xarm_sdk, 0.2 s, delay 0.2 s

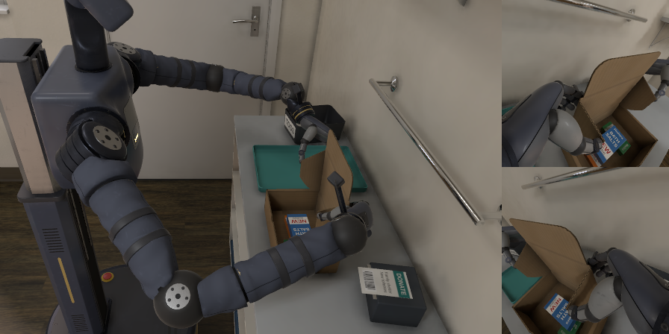R 597 -246 976, -19 74 -65, 97 26 1, 68, tips 16 5 124, 21 88 125, 4 88 125, -12 89 122, -27 91 109. L 607 -41 976, -26 -72 -64, -94 35 -1, 68, tips 16 -6 124, 21 -88 126, 4 -88 126, -12 -89 122, -27 -88 109. Base. Camera 258 -911 1611, 15 79 -59, 99 -14 6
right.set_servo_cartesian([597.0, -246.0, 976.0, 179.0, -49.6, 105.5])
right.set_gripper_position(602)
right.move_thumb(16.2, 5.3, 124.2)
right.move_index(21.0, 88.2, 125.4)
right.move_middle(4.0, 88.5, 125.3)
right.move_ring(-12.5, 89.3, 121.7)
right.move_little(-27.5, 90.5, 108.8)
left.set_servo_cartesian([606.7, -41.3, 975.7, -179.1, -50.0, -111.2])
left.set_gripper_position(598)
left.move_thumb(15.7, -5.7, 124.3)
left.move_index(21.2, -88.2, 125.6)
left.move_middle(3.9, -88.2, 125.7)
left.move_ring(-12.4, -88.9, 121.6)
left.move_little(-26.8, -88.5, 109.0)
base.move(0.0, 0.0, 0.0)

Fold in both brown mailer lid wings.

right.set_servo_cartesian([587.7, -246.1, 973.6, 175.5, -48.8, 108.3])
right.set_gripper_position(607)
right.move_thumb(16.4, 4.6, 124.3)
right.move_index(21.0, 88.4, 125.3)
right.move_middle(4.0, 89.0, 125.3)
right.move_little(-27.4, 90.5, 108.6)
left.set_servo_cartesian([598.1, -40.1, 973.3, -175.5, -49.2, -114.0])
left.set_gripper_position(605)
left.move_thumb(16.6, -4.6, 124.3)
left.move_index(21.2, -88.4, 125.6)
left.move_middle(4.0, -88.4, 125.7)
left.move_ring(-12.4, -89.3, 121.6)
left.move_little(-26.7, -88.5, 109.0)
base.move(-0.1, 0.0, 0.0)
